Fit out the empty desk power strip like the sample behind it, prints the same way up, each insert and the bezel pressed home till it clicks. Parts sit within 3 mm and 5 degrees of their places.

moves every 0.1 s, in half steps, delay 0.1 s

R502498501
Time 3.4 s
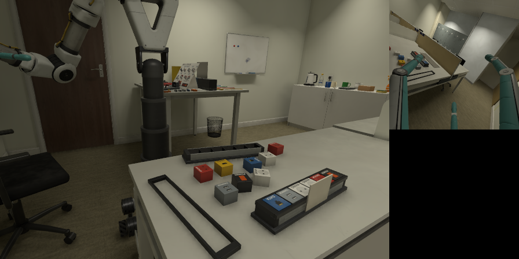C517 R387499361588507454454503411175t500404700i583548700m417548700e359506479

R504498500
R510502499503498499500
R521506496505498499500
R535514492509496496500e510508483
R551520488514494492500e517514475
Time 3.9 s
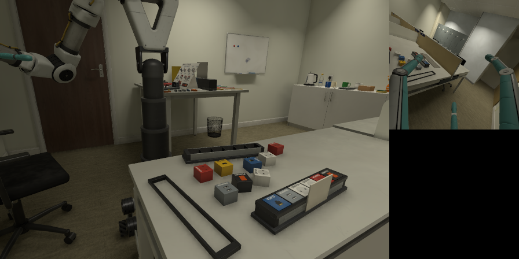C517 R389500360589507455454505411175t500404700i583548700m417548700e359507479

R569526485518490489500e524518467
R584532482522488490500e527520462
R602534480525486489500e531520458
R618536480529484489500e537522452
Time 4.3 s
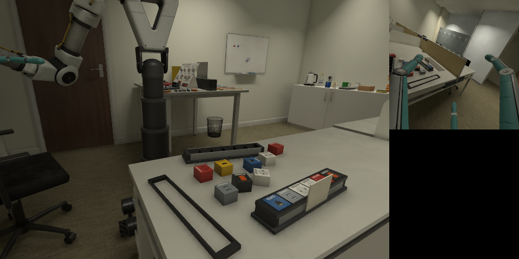C517 R402505357592506461461518410175t500404700i583548700m417548700e365510473

R636534481532480489500e543522446
R651532483536478491500e547522439
R667528488536474493500e551522435
R681524494538472494500e556520431
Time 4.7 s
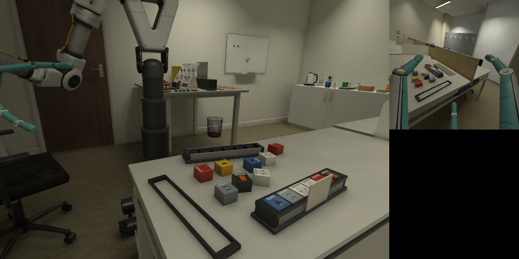C517 R427512355597506475475539411175t500404700i583548700m417548700e373515463

R693518501539470497500e563516428
R702510511538468501500e567512423
R708500521537466508500e571508421
R712492533537466512500e575502419
